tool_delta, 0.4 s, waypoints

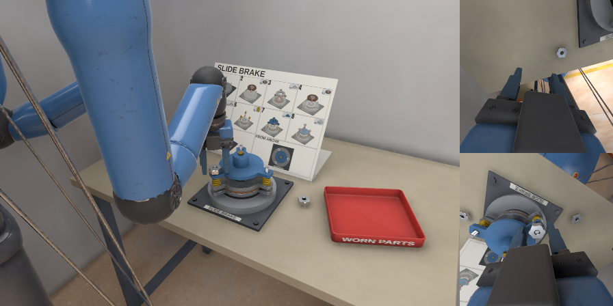R -58 468 703, 0 100 0, -100 0 -8, 45. L -250 454 788, 0 100 0, 48 0 -88, 58. Base. Camera 586, -2 52 85, 100 4 0

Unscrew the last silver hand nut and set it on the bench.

R500500502500500500500 L500500500 B500500500
